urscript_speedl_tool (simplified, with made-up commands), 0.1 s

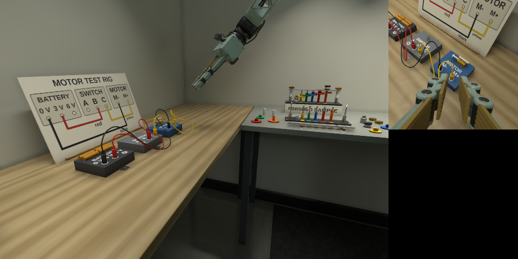R 17 68 931, -67 72 -16, -22 2 98, 22. Camera 283, -1 29 96, 100 2 0

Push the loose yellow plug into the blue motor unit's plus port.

speedl(in_tool([0.007, -0.005, -0.013, 0.00, 0.00, 0.00]), a=5)
rq_move(223)
